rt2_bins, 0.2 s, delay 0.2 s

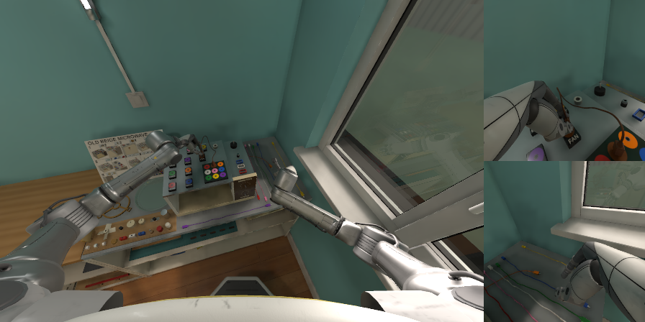R 658 -199 938, 47 33 -82, 45 -89 -10, 10, tips 15 32 135, 16 70 136, 7 47 80, -11 44 71. L 713 212 1047, 6 -44 -89, -100 0 -7, 0, tips 17 -39 134, 18 -61 136, 7 -48 68, -12 -46 60. Base. Head 0 49. Camera 132 0 1637, 66 0 -75, 0 -100 0

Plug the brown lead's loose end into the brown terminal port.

0 128 128 128 128 128 128 231 128 128 128 128 128 128 128 128 128 128 128 128 128 128 129 128 128 128 255 127 130 128 128 127 128 128 128 128 128 128 128 128 128 128 128 128
